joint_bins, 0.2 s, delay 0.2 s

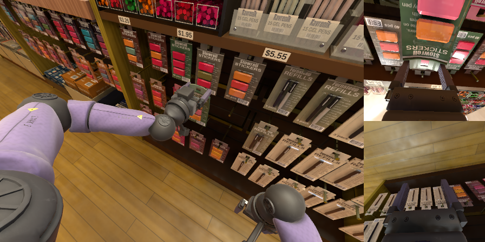R joints 43 17 -45 102 28 -105 48, 373 -59 444, 0 0 -100, 0 100 0, 68. L joints 72 66 -79 116 -35 -57 108, 533 235 651, 100 8 -2, -8 100 0, 59. Torso joints 24. Camera 201 48 935, 53 40 -75, 59 -80 0

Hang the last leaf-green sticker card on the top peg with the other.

128 128 128 128 128 128 128 255 137 154 139 126 143 158 130 222 128
